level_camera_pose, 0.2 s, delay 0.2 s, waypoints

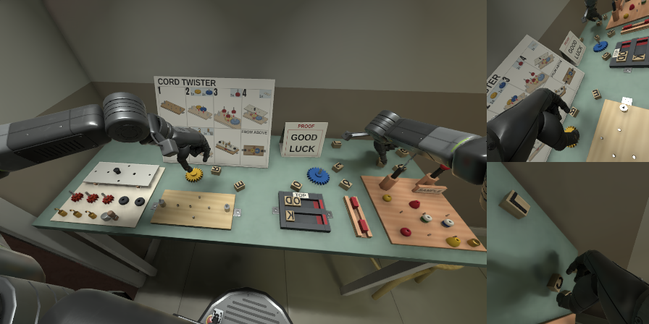R 529 483 482, 46 85 -24, 46 0 89, 26, tips 15 18 124, 15 76 125, 6 43 74, -10 41 66, -22 39 59. L -137 381 356, 0 100 0, -68 0 -73, 24, tips 16 -20 124, 16 -73 125, 6 -43 74, -10 -40 66, -21 -39 59. Base. Head 14 45. Camera 525, -1 73 69, 100 1 0
R632621370546585476546500589026t500500500i500500500m500500500r500500500l500500500 L466595339500600500432500427024t500500500i500500500m500500500r500500500l500500500 B500500500 E500500

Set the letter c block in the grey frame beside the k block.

R632625370546586476546500589028t500499500i500501500l500500499 L466595339500600500432500427023r500501500 E499500
